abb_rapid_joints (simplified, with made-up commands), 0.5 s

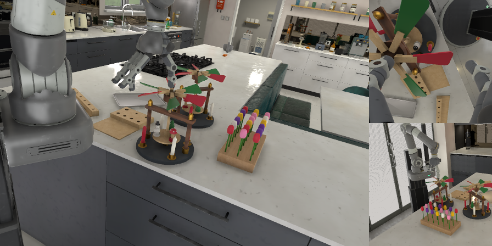R joints -89 -14 -67 127 -38 71 -169, 409 73 288, 0 -6 -100, -100 -1 0, 132, tips 0 -79 176, 30 123 158, 0 76 178, -30 122 159. Torso joints 880. Base. Camera -23 -698 569, 56 71 -43, 82 -56 14
MoveAbsJ [-88.6,-13.6,-67.5,127.3,-37.7,71.2,-169.0], v10, fine, tool0;
g_MoveTo 131.5;
Set_thumb [0.0,-78.6,176.0];
Set_index [30.3,123.2,158.4];
Set_middle [0.0,76.2,178.3];
Set_ring [-30.3,122.3,159.2];
Set_torso [879.9];
Set_base [0.0,0.0,0.0];

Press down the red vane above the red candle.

MoveAbsJ [-83.9,-16.8,-63.9,129.0,-36.3,71.7,-171.4], v40, fine, tool0;
g_MoveTo 131.7;
Set_thumb [0.0,-77.8,176.2];
Set_index [30.3,125.3,156.9];
Set_middle [0.0,76.7,178.2];
Set_ring [-30.3,124.8,156.7];
